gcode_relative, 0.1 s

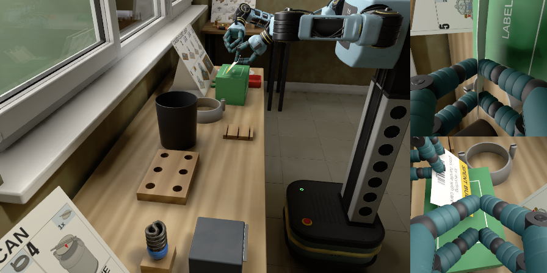R 556 -201 980, 16 80 -57, 98 -20 0, 0, tips 19 -5 130, 19 8 130, -19 6 130, -19 -7 130. L 513 -83 960, 74 -4 -67, -67 4 -74, 0, tips 18 6 130, 19 -6 131, -19 -6 131, -19 6 130. Base. Camera 445 1293 1373, 13 -85 -51, -99 -15 0

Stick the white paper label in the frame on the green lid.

T1 G91 G1 X0.3 Y-1.2 Z0.2
T2 G91 G1 X0.3 Y-5.4 Z0.2
